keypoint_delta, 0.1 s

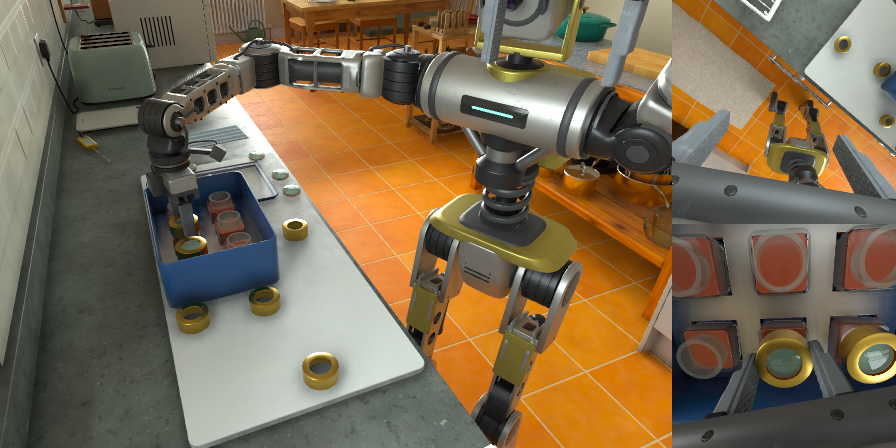R -294 517 804, 0 100 0, 55 0 -84, 51. L 206 135 499, 0 100 0, -74 0 67, 110. Base. Camera 615, 0 54 84, 100 1 0

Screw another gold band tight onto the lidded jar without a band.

R501503500530500506467500494 L500500500 B500500500
